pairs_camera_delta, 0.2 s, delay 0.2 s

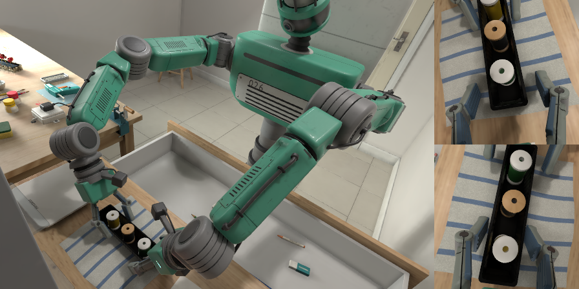R -235 190 626, 32 91 27, -59 42 -69, 51. L -148 241 582, -59 35 73, 60 -42 69, 76. Base. Camera 737, 14 -79 -60

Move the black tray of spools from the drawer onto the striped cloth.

R: position x=-2 y=-3 z=-1 rotation rx=-0.1 ry=+0.1 rz=+0.1 grip=+25 | L: position x=+2 y=-1 z=-3 grip=+1
